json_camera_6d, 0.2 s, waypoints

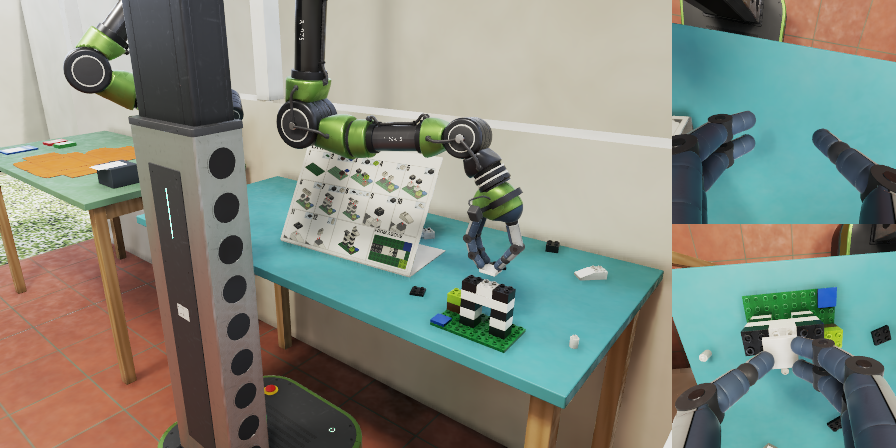R 291 69 1014, 0 93 37, -75 -25 61, 14, tips 0 -17 145, 12 14 147, -12 14 147. L -335 -114 1546, 2 94 35, -78 -20 59, 50, tips 0 34 145, 12 -33 146, -12 -33 146. Base. Camera 581, -2 -94 -35
{"right": {"position": [0.291, 0.069, 1.014], "rotation": [-0.661, 0.281, -0.695, -0.750, -0.247, 0.614], "gripper": 0.014, "thumb": [0.000, -0.017, 0.145], "index": [0.012, 0.014, 0.147], "middle": [-0.012, 0.014, 0.147]}, "left": {"position": [-0.335, -0.114, 1.546], "rotation": [-0.626, 0.283, -0.726, -0.779, -0.205, 0.592], "gripper": 0.050, "thumb": [0.000, 0.034, 0.145], "index": [0.012, -0.033, 0.146], "middle": [-0.012, -0.033, 0.146]}, "base": [0.000, 0.000, 0.000]}

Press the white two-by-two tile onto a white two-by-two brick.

{"right": {"position": [0.290, 0.080, 1.022], "rotation": [-0.662, 0.280, -0.695, -0.750, -0.247, 0.614], "gripper": 0.000, "thumb": [0.000, 0.015, 0.126], "index": [0.012, -0.011, 0.134], "middle": [-0.012, -0.012, 0.134]}, "left": {"position": [-0.335, -0.114, 1.546], "rotation": [-0.627, 0.282, -0.727, -0.779, -0.204, 0.593], "gripper": 0.050, "thumb": [0.000, 0.034, 0.145], "index": [0.012, -0.033, 0.147], "middle": [-0.012, -0.033, 0.147]}, "base": [0.000, 0.000, 0.000]}
